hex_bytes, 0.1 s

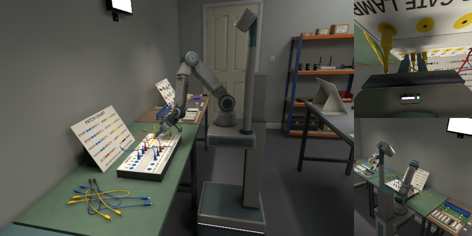R -161 570 1338, -69 71 16, -24 -1 -97, 21. Base. Camera 639, -1 32 95, 100 5 0

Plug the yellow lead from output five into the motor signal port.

7FB8047F6800800800CF8800800800
